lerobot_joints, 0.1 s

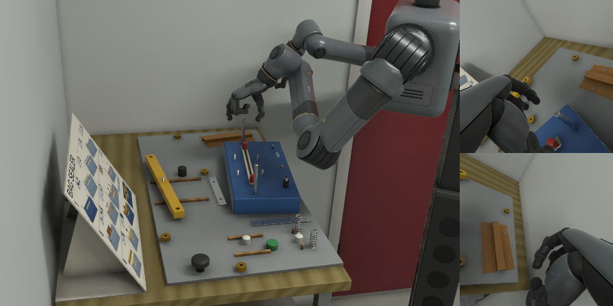R joints 2 51 -19 132 25 -78 44, 498 -252 185, 0 0 -100, 100 0 0, 4, tips 17 32 108, 25 61 109, 6 44 75, -13 40 66. L joints 29 12 -53 106 -6 -105 76, 513 -7 166, -1 0 -100, -95 -32 1, 45, tips 17 -6 120, 28 -91 124, 6 -44 75, -13 -41 67. Torso joints 791. Base. Camera 8 1547 840, 30 -85 -44, -94 -35 3
{"right_j1.pos": 1.6, "right_j2.pos": 51.3, "right_j3.pos": -18.7, "right_j4.pos": 132.0, "right_j5.pos": 25.4, "right_j6.pos": -77.7, "right_j7.pos": 43.8, "right_grip.pos": 4, "right_thumb_x.pos": 17.3, "right_thumb_y.pos": 32.1, "right_thumb_z.pos": 107.8, "right_index_x.pos": 25.2, "right_index_y.pos": 60.7, "right_index_z.pos": 108.6, "right_middle_x.pos": 5.6, "right_middle_y.pos": 43.6, "right_middle_z.pos": 74.6, "right_ring_x.pos": -13.1, "right_ring_y.pos": 40.0, "right_ring_z.pos": 66.3, "left_j1.pos": 29.2, "left_j2.pos": 12.0, "left_j3.pos": -52.6, "left_j4.pos": 106.0, "left_j5.pos": -5.7, "left_j6.pos": -104.6, "left_j7.pos": 75.9, "left_grip.pos": 47, "left_thumb_x.pos": 17.3, "left_thumb_y.pos": -6.2, "left_thumb_z.pos": 119.6, "left_index_x.pos": 27.6, "left_index_y.pos": -90.9, "left_index_z.pos": 124.3, "left_middle_x.pos": 5.6, "left_middle_y.pos": -44.0, "left_middle_z.pos": 74.6, "left_ring_x.pos": -13.1, "left_ring_y.pos": -40.6, "left_ring_z.pos": 66.8, "t1.pos": 790.5, "forward.pos": 0.0, "left.pos": 0.0, "turn_left.pos": 0.0}

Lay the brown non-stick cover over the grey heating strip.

{"right_j1.pos": 1.6, "right_j2.pos": 51.4, "right_j3.pos": -18.6, "right_j4.pos": 132.0, "right_j5.pos": 25.5, "right_j6.pos": -77.7, "right_j7.pos": 43.8, "right_grip.pos": 4, "right_thumb_x.pos": 17.2, "right_thumb_y.pos": 32.2, "right_thumb_z.pos": 107.8, "right_index_x.pos": 25.2, "right_index_y.pos": 60.7, "right_index_z.pos": 108.6, "right_middle_x.pos": 5.6, "right_middle_y.pos": 43.7, "right_middle_z.pos": 74.2, "right_ring_x.pos": -13.2, "right_ring_y.pos": 40.6, "right_ring_z.pos": 65.9, "left_j1.pos": 35.9, "left_j2.pos": 12.8, "left_j3.pos": -54.6, "left_j4.pos": 100.3, "left_j5.pos": 2.4, "left_j6.pos": -95.2, "left_j7.pos": 69.6, "left_grip.pos": 31, "left_thumb_x.pos": 17.3, "left_thumb_y.pos": -17.8, "left_thumb_z.pos": 107.4, "left_index_x.pos": 26.6, "left_index_y.pos": -79.1, "left_index_z.pos": 111.1, "left_middle_x.pos": 5.6, "left_middle_y.pos": -43.3, "left_middle_z.pos": 74.8, "left_ring_x.pos": -13.2, "left_ring_y.pos": -40.6, "left_ring_z.pos": 66.6, "t1.pos": 790.4, "forward.pos": 0.0, "left.pos": 0.0, "turn_left.pos": 0.0}
